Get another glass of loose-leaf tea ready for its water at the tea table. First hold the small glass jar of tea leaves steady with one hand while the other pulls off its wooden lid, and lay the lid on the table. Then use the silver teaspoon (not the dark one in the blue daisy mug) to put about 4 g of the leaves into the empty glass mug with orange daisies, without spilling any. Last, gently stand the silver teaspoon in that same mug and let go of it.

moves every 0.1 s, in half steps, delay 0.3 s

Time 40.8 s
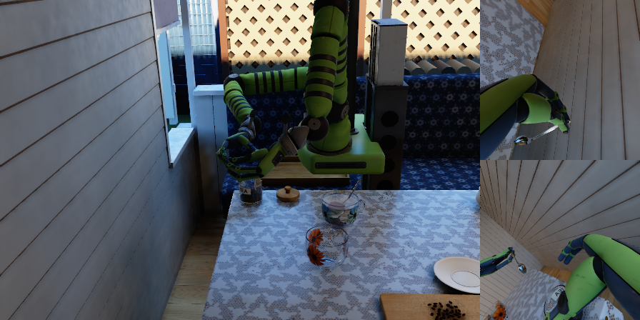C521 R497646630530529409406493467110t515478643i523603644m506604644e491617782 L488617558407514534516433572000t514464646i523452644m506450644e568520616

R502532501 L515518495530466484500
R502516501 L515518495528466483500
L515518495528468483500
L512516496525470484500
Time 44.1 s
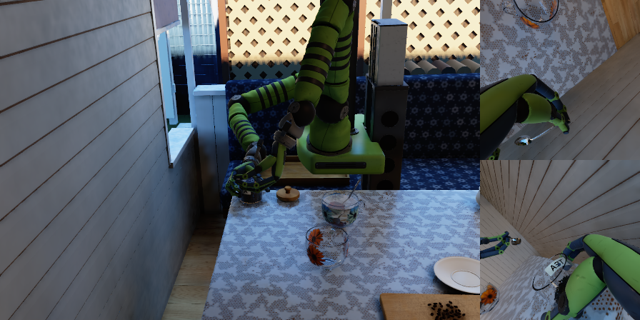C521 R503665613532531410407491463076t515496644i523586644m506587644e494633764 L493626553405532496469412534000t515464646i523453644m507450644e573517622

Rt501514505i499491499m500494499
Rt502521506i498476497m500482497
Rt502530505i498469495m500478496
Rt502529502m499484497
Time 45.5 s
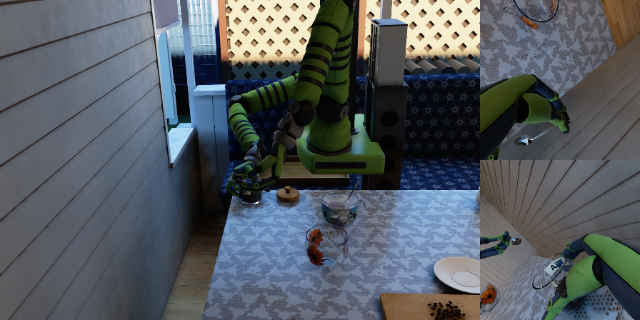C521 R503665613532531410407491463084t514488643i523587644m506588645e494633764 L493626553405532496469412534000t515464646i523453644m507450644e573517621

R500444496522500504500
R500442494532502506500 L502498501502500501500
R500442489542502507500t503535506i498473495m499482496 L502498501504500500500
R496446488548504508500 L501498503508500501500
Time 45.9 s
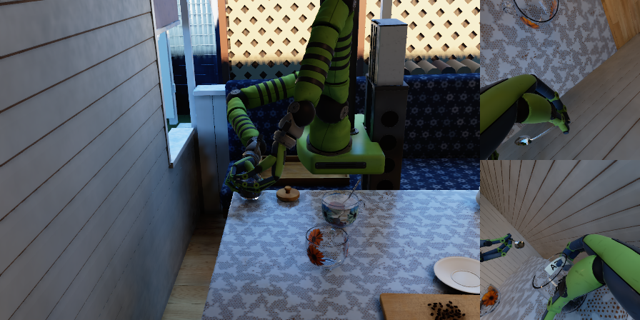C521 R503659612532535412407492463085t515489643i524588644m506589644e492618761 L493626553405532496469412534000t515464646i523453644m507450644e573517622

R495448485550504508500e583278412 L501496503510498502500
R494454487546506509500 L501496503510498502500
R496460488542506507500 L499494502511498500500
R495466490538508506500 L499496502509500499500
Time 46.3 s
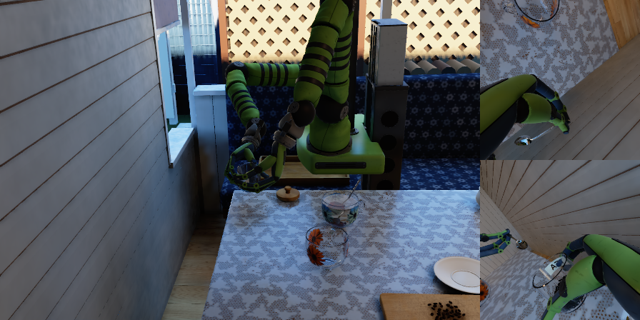C521 R502651611529558424407498463084t515490644i524588644m506589644e499579748 L493626553405532497469410531000t515464646i523453644m507450644e573517621

R496466488535508505500e595414431 L499496502508500501500
R496468488535508505500t502535505e563458447 L501496503506500500500
R496474488535508505500e538490457 L501496503506500500500
R499478487539508504500e526510454
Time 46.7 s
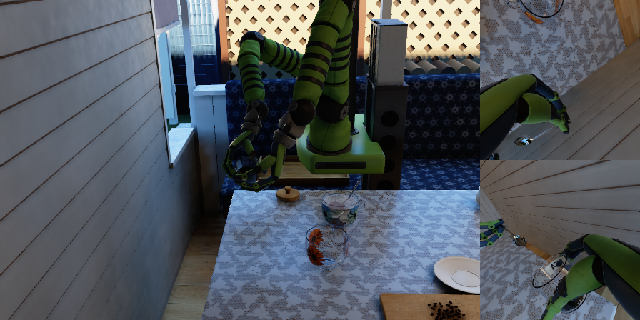C521 R501646609524576440406504467084t515490644i523588644m506589644e518555734 L492626553405532498468409526000t515464646i523453644m507450644e572517621

R501480485542510503500
R501480487542510501500
R500482489540510500500
R498484489539510500500
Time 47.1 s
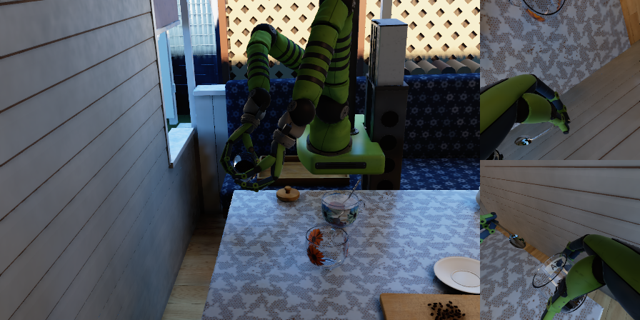C521 R499642607519588457404508473084t515490644i523588644m506589644e524555726 L492626553405532499469408522000t515464646i523453644m507450644e572518621

R498486489536510501500t502536504
R499486487534510500500
R498488489532510501500
R497490490528508500500t500530506
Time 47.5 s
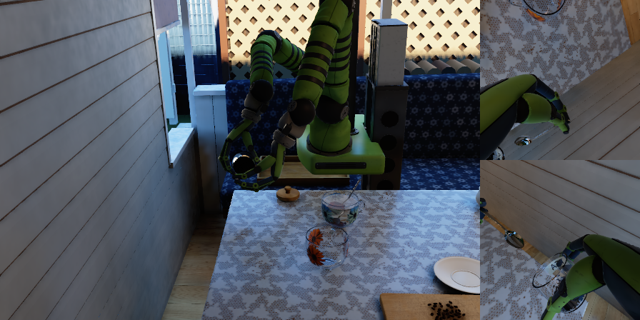C521 R498640606518596480403514482084t515490644i523588644m506589644e529562715 L492626553405532499469408522000t515464646i523453644m507450644e572518621

R500492494523506500500
R501492496516504502500
R503494499512504502500
hold
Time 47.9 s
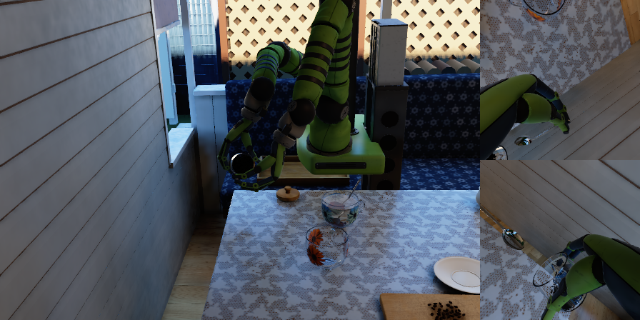C521 R497638604518598497402517491084t515491644i524589644m506590644e536572702 L492626553405532499469408522000t515464646i523453644m507450644e572518621

hold
hold
hold
hold
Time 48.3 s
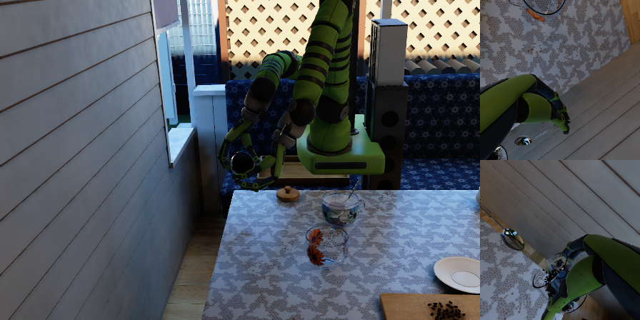C521 R497638604517598504402517494083t515491645i524588644m506589644e540576698 L492626553405532499469408522000t515464646i523453644m507450644e572518621

hold
L502496501
hold
hold
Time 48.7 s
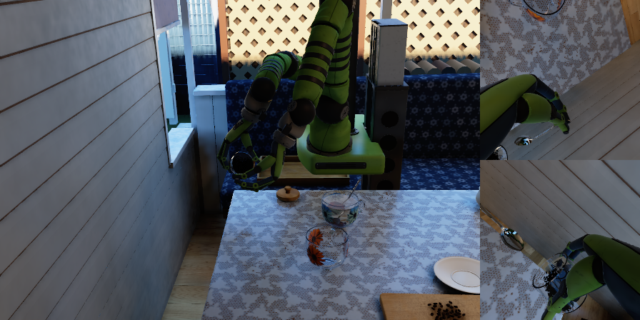C521 R497638604517598504402517494083t515491645i524588644m506589644e540576698 L492626553405532499469408522000t515464646i523453644m507450644e572518621

hold
L503500510502500501500
L502504522504500501500
L503510542506500500500
R501496503 L504516557509500499500
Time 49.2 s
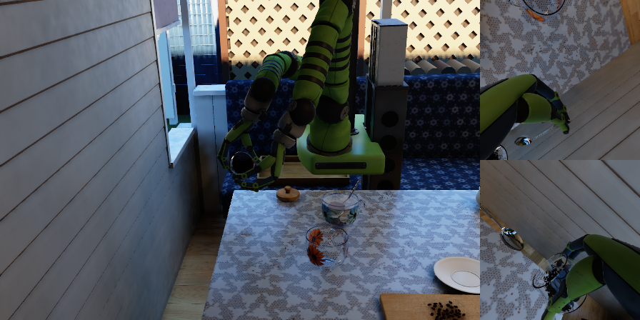C521 R497638604517598504402517494083t515491645i524588644m506589644e540576698 L492626553405532499469408522000t515464646i523453644m507450644e572518621

L504520563
L504520563504500500500
L505518560
L507518556
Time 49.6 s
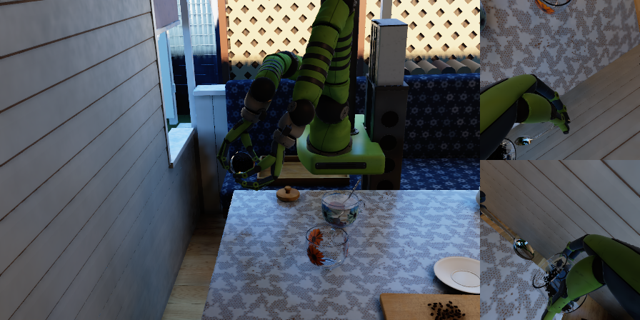C521 R497638604517598504402517494083t515491645i524588644m506589644e540576698 L493629562405532500468407518000t515464646i523453644m507450644e574517622

L506516552503500499500
L504514546504500500500
L503514542506500500500
L505514538511500500500
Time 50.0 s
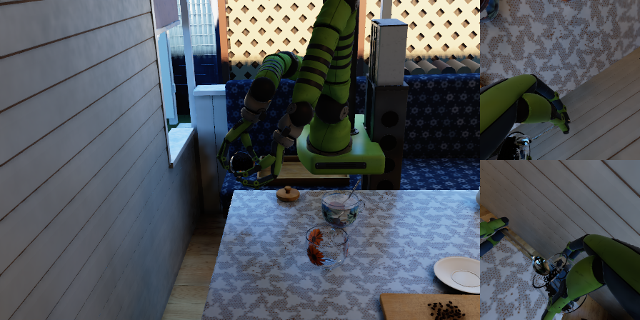C521 R497638604517598504402517494083t515491645i524588644m506589644e540577698 L493633572405532500468407517000t515464646i523453644m507450644e576516624

L504518529520500499500
L502520518529500498500
L502524507535500498500
L503526503539500498500
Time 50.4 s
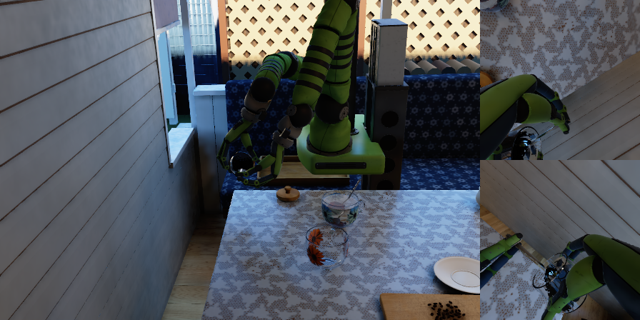C521 R497638604517598504402517494083t514491645i524588644m506589644e540577698 L494635578405532502468406511000t515464646i523453644m507450644e576516624

L503524503542500497500
L504522506542502497500
L503518508540502496500
L503514508537500497500
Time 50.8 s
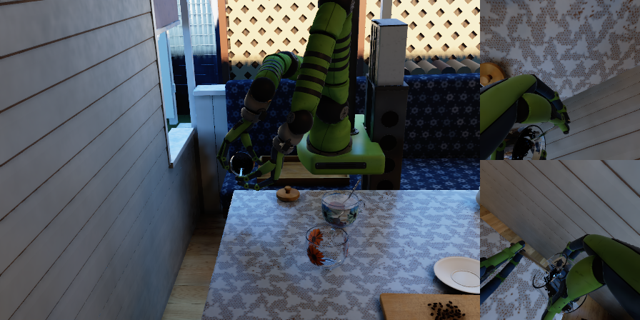C521 R497638604517598504402517494083t515491645i524588644m506589644e540576698 L494640580406533510466407488000t515464646i523453644m507450644e569519618

L502508505530500499500
L502502501522500500500
L501494492508500501500
L499486485496500500500
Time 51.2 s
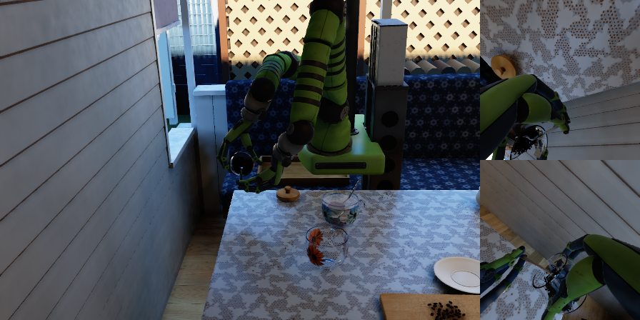C521 R497638604517598504402517494083t515491645i524588644m506589644e540576698 L494643581407531518464413467000t515464646i523453644m507450644e563523612

R504496501498500499500 L501482479485500501500
R507498498496500499500 L504480474480500501500t505481498i497511495
R511500493490498498500 L509484471484500503500
R517502489482498497500 L516486470489500502500
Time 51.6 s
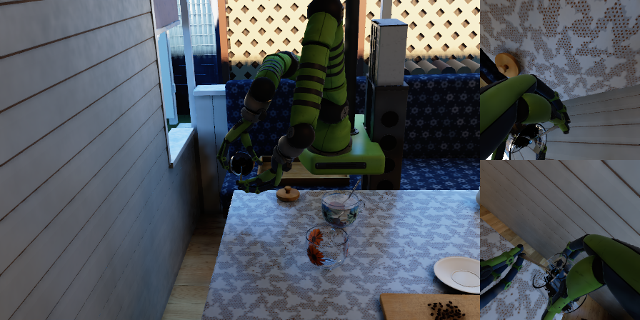C521 R497638604517598504402517494083t515491645i524588644m506589644e540576698 L494642579407531518464413466000t515464646i523453644m507450644e562523612

R524502481475498497500 L525490467
R531504473470498495500 L531492463
R539506466468496494500 L539492455
R543506459464494493500 L543492448
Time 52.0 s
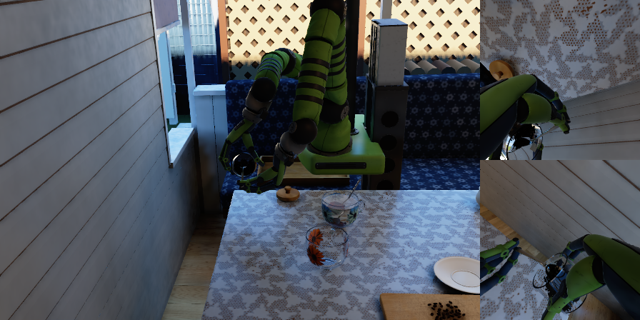C521 R500638601518598494402518491083t514491645i524588644m506589644e536572702 L496640573406532515465410474000t516464646i523452644m507450644e564522613

R545504455464492493500 L547490445
R546504453465492491500 L547490443
R546504451467492492500 L545490442
R545506449469492492500 L547492443
